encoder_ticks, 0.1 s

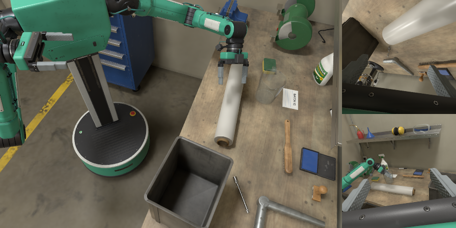R joints 54 14 -13 133 -107 78 9, 455 -27 551, 33 94 -7, 95 -32 3, 110. L joints -10 59 30 107 80 -75 1, 525 559 223, 62 -28 -73, 11 96 -28, 110. Torso joints 771. Camera 1084 18 1046, -51 23 -83, 41 91 0
2659,2206,1906,3565,829,2937,2152,110,1938,2715,2394,3265,2961,1192,2057,110,771

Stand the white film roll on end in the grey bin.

2659,2206,1906,3565,829,2937,2152,110,1863,2701,2449,3264,2950,1178,1846,110,771
